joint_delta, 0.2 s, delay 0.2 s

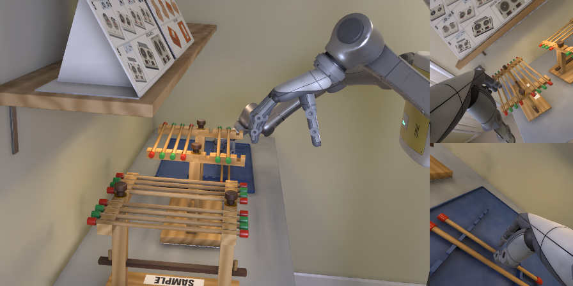R joints 43 71 -77 84 47 -22 51, 667 -513 47, 0 0 -100, 100 3 0, 5, tips 16 35 135, 17 65 136, 7 47 80, -11 43 71. L joints 22 86 8 130 79 -88 46, 519 430 461, 0 0 -100, -100 0 0, 104, tips 9 10 133, 25 -112 135, 6 -113 135, -11 -113 131. Torso joints 892. Base. Camera 616 1404 755, 4 -95 -31, -100 -7 6

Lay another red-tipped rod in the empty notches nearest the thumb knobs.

R487477504472490510499500t500500500i500500500m500500499r500500500 L499500501500500500500500 B500500500
